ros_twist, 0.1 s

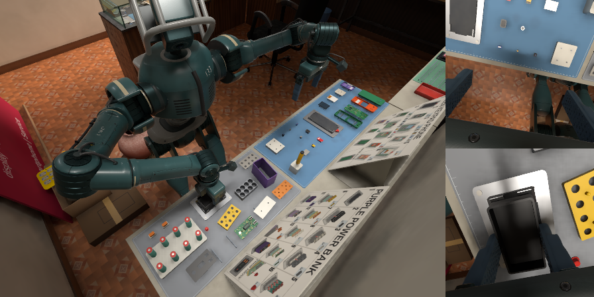R 373 -150 41, 0 1 -100, 100 0 0, 46. L 352 336 234, 0 0 -100, 0 -100 0, 110. Base. Camera 669 -351 778, -46 40 -79, 66 75 0

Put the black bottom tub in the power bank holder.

right_twist: {linear: {x: -0.001, y: 0.000, z: -0.051}, angular: {x: 0.00, y: 0.00, z: 0.00}}
right_gripper: {position: 0.037}
left_twist: {linear: {x: 0.000, y: 0.000, z: 0.000}, angular: {x: 0.00, y: 0.00, z: 0.00}}
left_gripper: {position: 0.110}
cmd_vel: {linear: {x: 0.000, y: 0.000}, angular: {z: 0.00}}
